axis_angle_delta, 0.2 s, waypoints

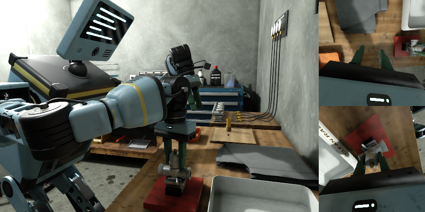R 560 -94 108, 0 0 -100, -97 23 0, 34. L 558 161 222, 32 -6 -94, -18 -98 1, 44. Base. Camera 760 -640 376, -40 90 -18, 91 40 -3

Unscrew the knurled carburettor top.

right position: -0.1 0.1 0.0; rotation: -0.01 0.01 1.00 52.0; gripper: 2.5
left position: 0.0 0.0 0.0
base: 0.0 0.0 0.0
